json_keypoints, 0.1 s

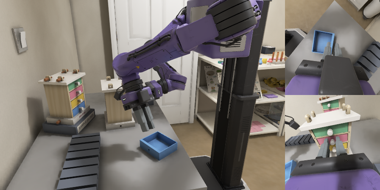R 457 126 114, 98 9 -18, 9 -100 0, 24. L 432 372 97, -26 43 -87, 85 52 0, 14. Base. Camera 520 936 428, -12 -92 -36, -99 14 -3
{"right": {"points": [340.0, 116.1, 136.0, 455.6, 148.1, 114.2, 459.4, 104.8, 114.0]}, "left": {"points": [462.4, 320.8, 200.6, 446.2, 381.0, 96.7, 417.0, 363.3, 96.6]}, "base": [0.0, 0.0, 0.000]}

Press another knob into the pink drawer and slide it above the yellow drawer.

{"right": {"points": [327.4, 113.8, 140.0, 442.6, 146.9, 117.1, 446.7, 103.5, 116.9]}, "left": {"points": [463.1, 318.2, 196.4, 455.0, 382.5, 92.5, 412.3, 358.0, 92.4]}}
